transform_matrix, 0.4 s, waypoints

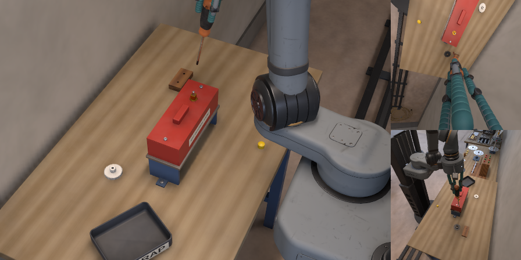R 467 -241 346, 15 1 -99, 36 93 7, 31. Base. Camera 70 694 1059, 28 -61 -74, -91 -42 0
matrix: -0.921 0.360 0.149 0.467 0.366 0.930 0.012 -0.241 -0.134 0.066 -0.989 0.346; gripper: 0.031
base: 0.000 0.000 0.000

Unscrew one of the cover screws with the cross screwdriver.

matrix: -0.780 0.626 0.008 0.482 0.626 0.780 -0.002 -0.205 -0.008 0.003 -1.000 0.335; gripper: 0.020
